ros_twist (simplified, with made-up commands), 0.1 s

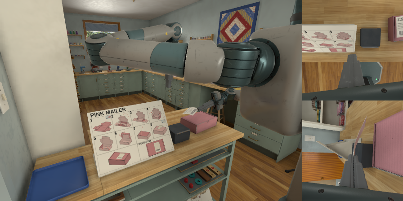R 549 -64 164, 8 94 -34, -3 -34 -94, 0. L 457 229 376, 10 0 -99, 25 -97 2, 0. Base. Camera -245 599 544, 89 -34 -30, -37 -93 -1

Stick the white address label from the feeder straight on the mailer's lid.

right_twist: {linear: {x: 0.077, y: -0.208, z: -0.020}, angular: {x: 0.01, y: 0.00, z: 0.06}}
right_gripper: {position: 0.000}
left_twist: {linear: {x: 0.000, y: 0.000, z: 0.000}, angular: {x: 0.00, y: 0.00, z: 0.00}}
left_gripper: {position: 0.000}
cmd_vel: {linear: {x: 0.000, y: 0.000}, angular: {z: 0.00}}
